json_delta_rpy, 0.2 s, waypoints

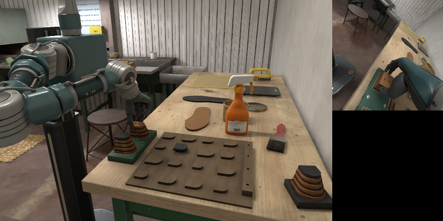R 317 -24 969, 0 0 -100, -15 99 0, 48, tips 15 16 125, 24 78 126, 7 78 126, -10 42 58, -22 41 52. Camera 781 -703 1314, -42 84 -35, 90 44 -3

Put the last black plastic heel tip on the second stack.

{"arm": {"grip": 0.52, "thumb": {"thumb_x": 0.1, "thumb_y": -0.5, "thumb_z": 0.0}, "index": {"index_x": 0.0, "index_y": 1.1, "index_z": 0.0}, "middle": {"middle_x": 0.0, "middle_y": 1.1, "middle_z": 0.0}, "ring": {"ring_x": 0.0, "ring_y": -1.9, "ring_z": 6.0}, "little": {"little_x": 1.1, "little_y": -1.6, "little_z": 5.1}}}
